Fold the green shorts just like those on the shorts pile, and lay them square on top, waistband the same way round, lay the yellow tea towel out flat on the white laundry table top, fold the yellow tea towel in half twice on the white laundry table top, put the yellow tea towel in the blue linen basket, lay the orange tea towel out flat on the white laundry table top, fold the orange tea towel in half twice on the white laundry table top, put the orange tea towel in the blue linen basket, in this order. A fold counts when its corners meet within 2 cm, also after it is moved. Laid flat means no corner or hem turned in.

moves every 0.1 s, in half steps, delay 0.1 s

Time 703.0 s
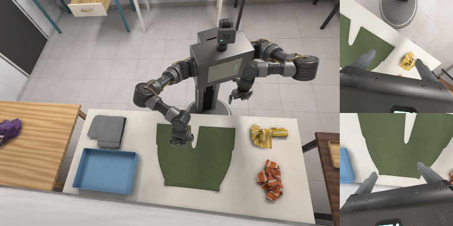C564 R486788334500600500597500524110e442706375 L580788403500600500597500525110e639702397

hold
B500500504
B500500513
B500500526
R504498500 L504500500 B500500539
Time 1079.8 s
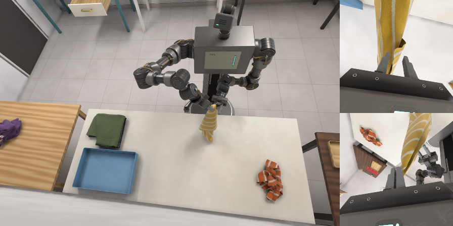C564 R531750372557582493445544571002e440711406 L545815394468500405595500468036e623836469

hold
hold
hold
hold
hold
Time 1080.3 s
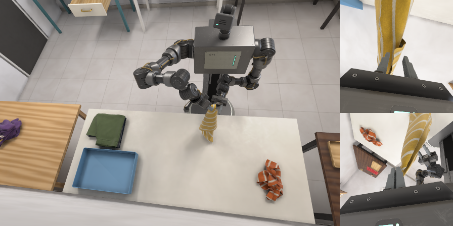C564 R531750372557582493445544571002e440711406 L545815394468500405595500468036e623836469

hold
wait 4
L497500492
L494500484
L489500473
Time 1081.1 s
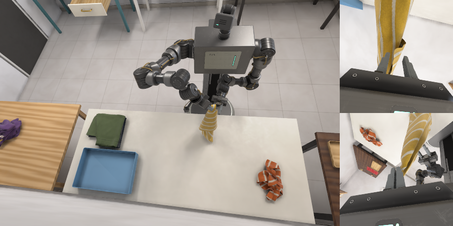C564 R531750372557582493445544571002e440711406 L544814393468500405595500468036e622836468

L487500467
L484500463
L486500463
L489500471
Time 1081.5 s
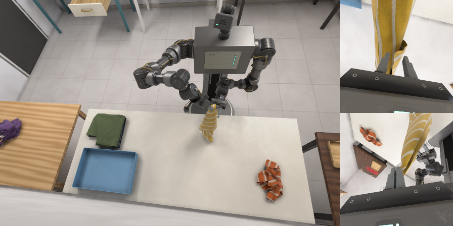C564 R531750371557582493445544571002e440711406 L541815386468500405595500468036e619836462

L492500479
L495500490
hold
hold
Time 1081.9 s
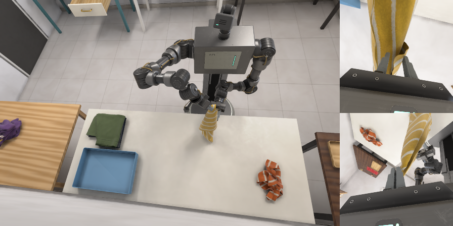C564 R531750372557582493445544571002e440711406 L540815382468500405595500468036e618836460

hold
L500500500
L500500500500500498494
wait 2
L500500500500500502494
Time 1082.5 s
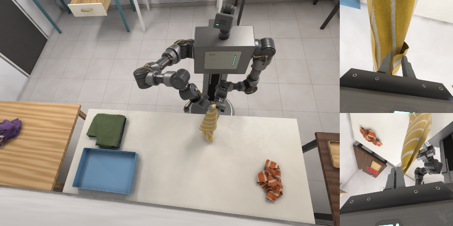C564 R531750372557582493445544571002e440711406 L540815382468500405595499468030e618836460

hold
L500500500500500500494
hold
L500500500500500500494
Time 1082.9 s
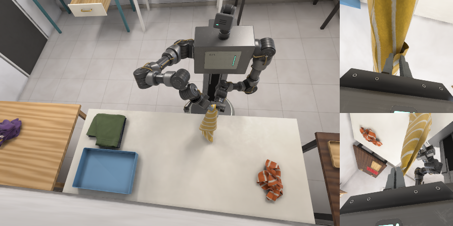C564 R531750372557582493445544571002e440711406 L540815382468500405595500468018e618836460

hold
L500498500500500500496
hold
L502500500500500500497
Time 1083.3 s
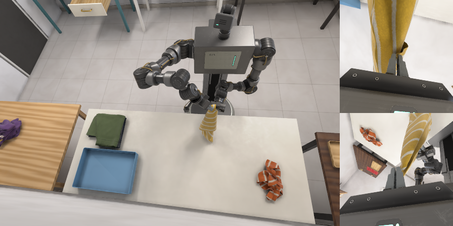C564 R531750372557582493445544571002e440711406 L540815382468500405595500468005e618836460

hold
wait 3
L500500502500500500504
R502498502498498500500 L504500500500502498500
R504498504494490501500 L512498497499508494500
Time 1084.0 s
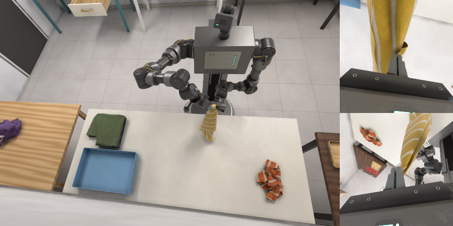C564 R531750372557582493445544571002e440711406 L540815382467500406594499467002e619836460

R509500507488482501500 L523496492499518490500e568494459
R513500509482476502500 L537496488501528486500e606484437
R515500511478470502500 L545494485500532484500e627470425
R515500513478466502500 L545492484500534482500
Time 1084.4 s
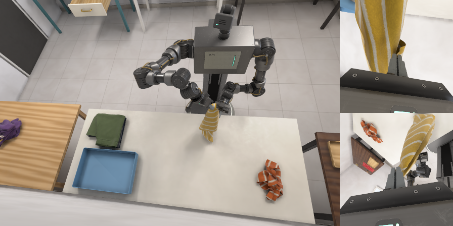C564 R533750373557582493434551555002e440710406 L547814380452504413587491451002e637833449

R515500513478466502500 L541490484498534482500
R514500515478468502500 L536488482498534482500
R514500515476468502500 L534488483500534482500
R516498515476466502500 L534486481500536482500
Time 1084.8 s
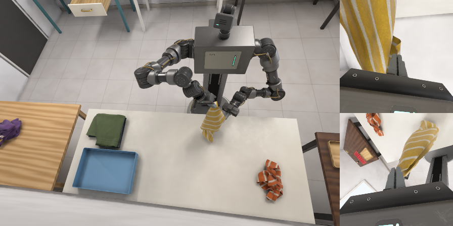C564 R536750376557582493423556529002e441709405 L555811376433511426571480433002e663817431

R515498513478466502500 L530486481500536482500
R515498513478468502500 L526486479500534482500
R516500515478468502500 L522484480498534482500
R514500515480470502500 L518484480496536480500
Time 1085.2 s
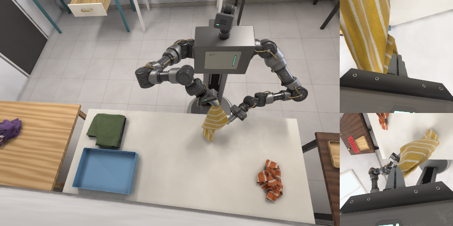C564 R540750379557582493418557500002e443708405 L561808372419520444550472418002e681793416

R514500515482474502500 L516482480492536481500
R516498515482476502500 L514478477490534481500
R518498516484476502500 L512478475488534483500
R518498516484476502500 L511474473486534483500
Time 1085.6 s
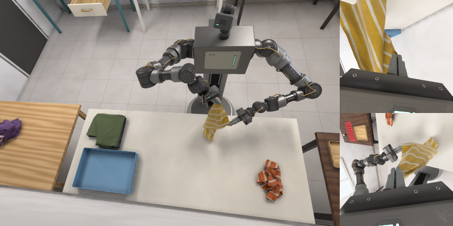C564 R543750382557582493419554477002e445707404 L564804367411528463524460411002e686776409

R516498517484478502500 L511470471484534483500e501434468
R516498517484478502500 L509466471484534483500
R516498517484478502500e510488501 L509466469484534483500
R518498516484476502500e510486501 L507464469484534483500
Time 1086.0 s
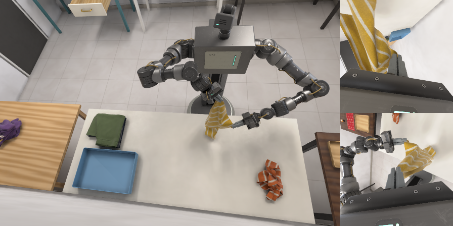C564 R546750385557582493424549458002e447705404 L566798361408536482497449414002e686763402

R518496516484476502500 L507462467484534483500
R518498514484478502500 L505462467486532483500
R516498515484478502500 L503462466486532483500
R516498517484478502500 L503458466484534481500
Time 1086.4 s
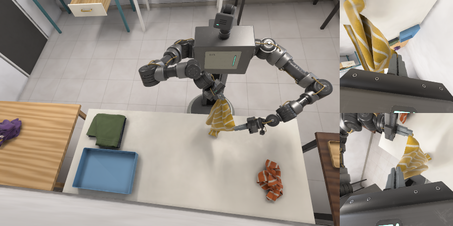C564 R550749388557582493432542440002e450703403 L568790354411545500471442424002e680752394

R518496516484478502500 L501458468484534481500
R518496514484476502500 L499458470484534483500
R518496514484476502500 L497456470482530484500
R518498514484476502500 L497456470477526486500
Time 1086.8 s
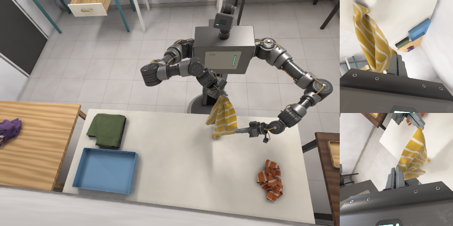C564 R554749391557582493443534425002e453701403 L568781347419556514447439441002e669738386

R519498514482476502500 L493452471471522487500
R519498512482476502500 L491452471467520489500
R519498512482474502500 L489450471465520489500
R519498512482474502500 L489448471465520491500
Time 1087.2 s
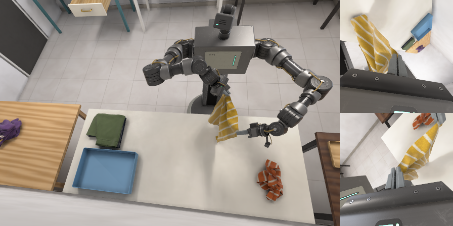C564 R558748394557582493457522412002e456700402 L566771341426566512435433465002e660724383

R517496512482474502500 L487444471467518491500
R517496512482474502500 L483442472467518491500
R519496512482474502500 L481440472465518489500e454430505
R521498510482474502500 L479438472465520489500e453430509
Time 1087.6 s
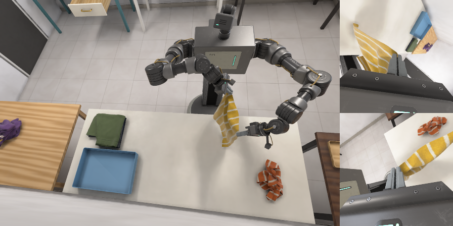C564 R562748396557582493475510404002e460698401 L563759334432573505427432492002e651711383

R517498510484478502500 L482444476469518491500e457442508
R513498509488484501500 L484456479477514494500e467460507
R509498505492488501500 L490470485483508496500
L495486492
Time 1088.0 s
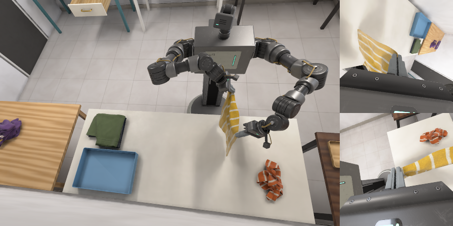C564 R565748398557582493487500401002e463697401 L559749330436576498424436512002e644701385

hold
hold
hold
hold
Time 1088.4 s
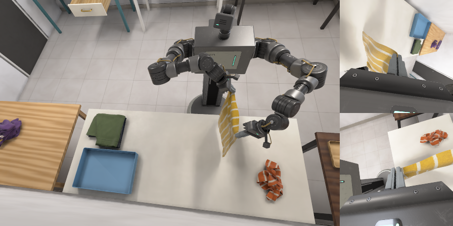C564 R565748398557582493488500401002e463697401 L559749330436577498424436512002e643701385

hold
hold
hold
hold
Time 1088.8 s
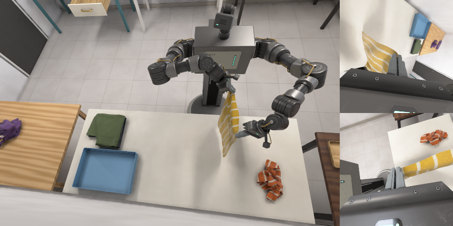C564 R565748398557582493488500401002e463697401 L559749330436577498424436512002e643701385

hold
hold
hold
hold
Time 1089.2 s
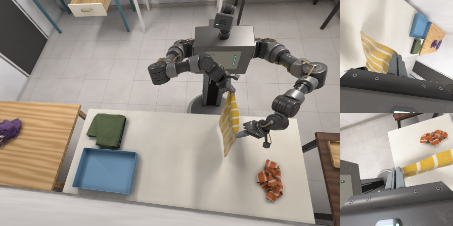C564 R565748398557582493488500401002e463697401 L559749330436577498424436512002e643701385

hold
hold
hold
hold
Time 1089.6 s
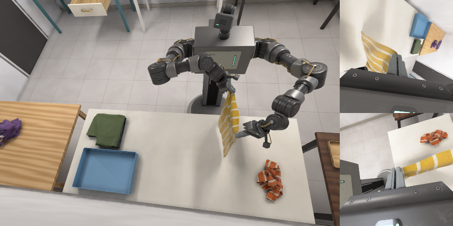C564 R565748398557582493488500401002e463697401 L559749330436577498424436512002e643701385

hold
hold
hold
hold
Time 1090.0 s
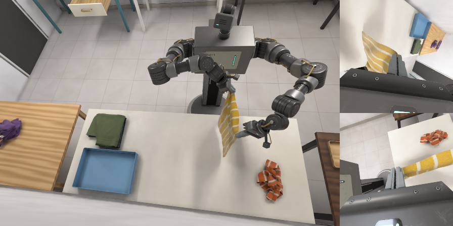C564 R565748398557582493488500401002e463697401 L559749330436577498424436512002e643701385

hold
hold
hold
hold
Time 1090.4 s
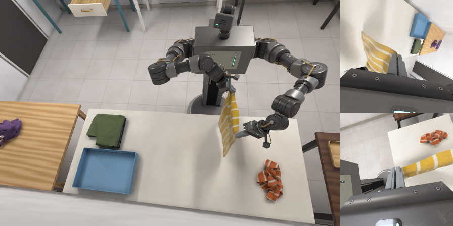C564 R565748398557582493488500401002e463697401 L559749330436577498424436512002e643701385

hold
hold
hold
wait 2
R514506499 L508502499
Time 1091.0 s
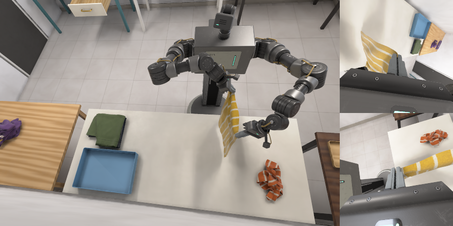C564 R565748398557582493488500401002e463697401 L559749330436577498424436512002e643701385

R526514499 L518504496
R540528498 L529512491502498498500
R544540498 L531518489504498496500
R516546500500500504500 L505528493503498494500
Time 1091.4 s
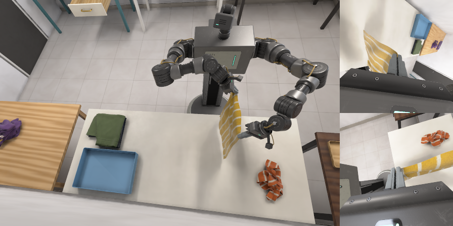C564 R572753398557582493488500401002e471699397 L564751328437578498423437511002e645701385

R478546504500500504500 L474534499501498494500
R448538507500500504500e464516502 L446534505499500494500
R435532509500500504500e453512509 L435532509
R435530511503498506500 L436532506
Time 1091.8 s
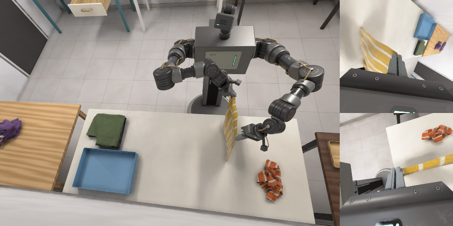C564 R565761398554584493488500401002e465703397 L556758329440580499420440510002e638704382

R443536510503498508500 L444536508498498498500
R449540509505498510500 L448540505
R448544507505498510500 L450544505498498500500
R448544507505498510500 L448544505498498500500
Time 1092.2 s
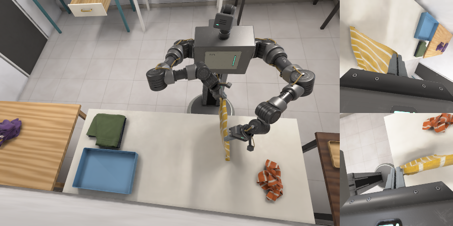C564 R553770400550587496489501401002e457707398 L545767330441580498420441510002e631709379

R448546507505498508500 L448546505496498500500
R450548507505498508500 L448546505496498500500
R452550507507498509500 L452548505496498500500
R452550507507498509500 L454548505
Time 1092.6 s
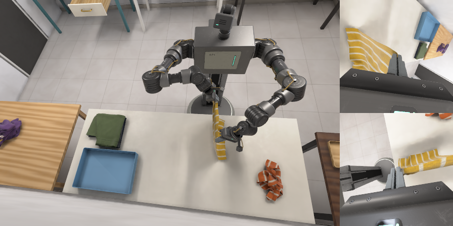C564 R542780401544590500490504401002e450714399 L534777332441580496420441510002e624715376

R452550507505498510500 L454548505498498500500
R452548507505498510500e475522507 L452548505498498500500
R451548509505498510500e473524507 L450548507496498500500
R453548509507498509500e477524506 L450548507496498502500
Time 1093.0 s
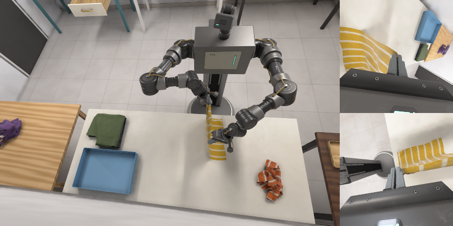C564 R532790402539592503491507401002e444719400 L524787333441580494420441510002e616722374

R450548507507498509500 L452548505496496502500
R452548505505498510500 L454546503496496502500
R452548507505498510500 L452546505496498502500
R452548507505498512500 L452548505496498502500
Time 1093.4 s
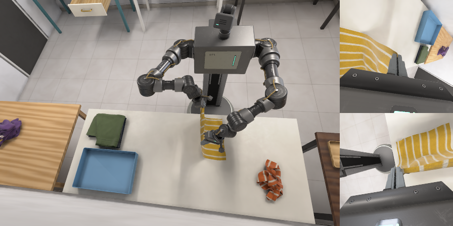C564 R522800404532594507492511401002e439725402 L513797334439579492420440510002e608729374

R450548507507498511500 L450548507496498502500
R450548507505500510500 L452548507496498502500
R452548507505500510500 L452548505496496502500
R452550507505498512500 L452548505
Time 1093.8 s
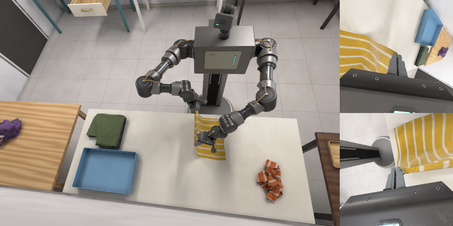C564 R512810405525596511491514401002e435732404 L503808336438578489421439510002e599738375

R454548507507498509500 L454546505496498502500
R462540506505500508500 L462538504496498502500
R472528503503500506500 L474528503
R484514502 L488514501
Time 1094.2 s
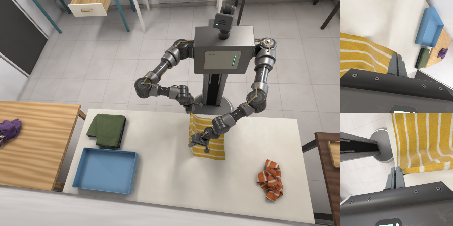C564 R504819406520597515492517402002e432737405 L495816337438577487422438509002e590745377

hold
hold
hold
hold
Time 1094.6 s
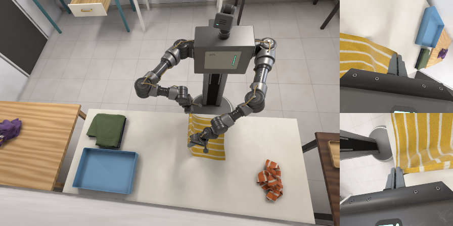C564 R503819406519597515491517402002e432737406 L495816337437577487422438509002e590745377

hold
hold
hold
R516500496500500502500 L514498497
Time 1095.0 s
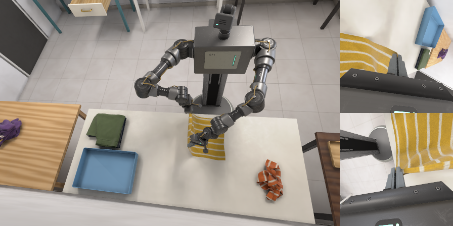C564 R503819406519597515491517402002e432737406 L494816337438577487422438509002e590745377

R529500491e532492477 L527500493500500502500e529494491
R547502485498500502500 L547502489502500504500e549496485
R558502480496498502500 L561506486505502506500e559504482
R562504480494498501500 L567508485507502505500e563506486
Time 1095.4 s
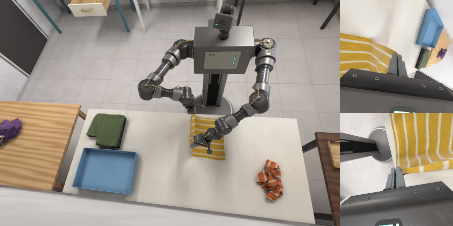C564 R511820403518597514492515402002e441736399 L503817335436576488423436509002e599745375

R563508484494500501500 L567512487506502503500
R561514488496500500500 L561516492504502504500
R559518490496498500500 L560520492504502504500
R559524490496498500500 L560526492504502504500
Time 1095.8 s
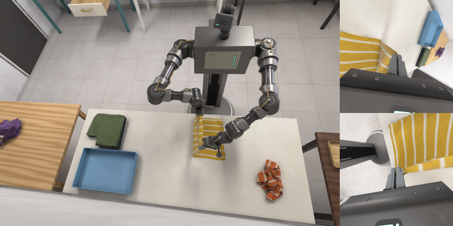C564 R524823400517598511493512401002e454739392 L516820332434574492425434507002e611747373

R557530490496500500500 L560530492504502504500
R556534492496500500500 L558532492502502504500
R554534493494500501500 L554534493502502504500
R552538493 L552538493504502504500
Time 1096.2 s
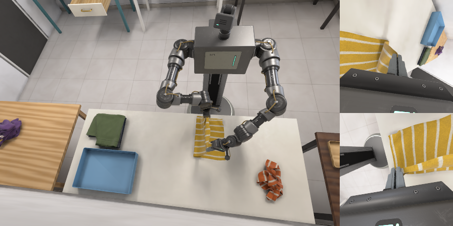C564 R536830398516598508493509401002e467744388 L528827330432573495427432507002e621752373

R547542491496498500500 L550542493
R545544491496498500500 L548544493502500504500
R544546494494498501500 L545548491502500504500
R542548494 L541548492504502504500
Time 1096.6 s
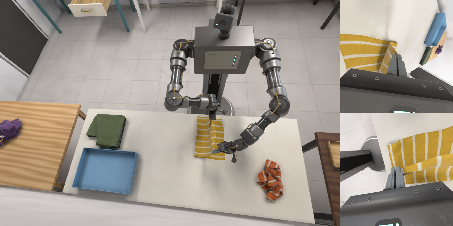C564 R546839397515599505493506400002e478752386 L538836329430571497429430505002e626758374

R540550494496500500500 L542550494504502504500
R537550492494500501500 L539550492502502504500
R537550492494498503500e551530503 L539552492502502504500
R537550492494498503500e553530505 L539550492504502504500
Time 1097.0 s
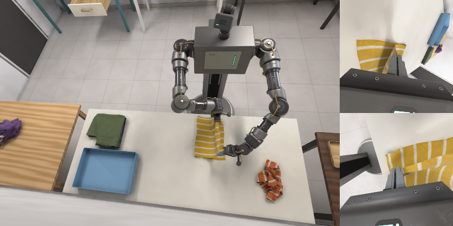C564 R554850395514599502494503400002e488759387 L547847327428569500431428505002e628766376

R535548492494498501500e541528506 L537548492505502506500
R528540495494500501500 L530542495
R518530496496500500500 L520530496502502504500
R510516499 L508514497
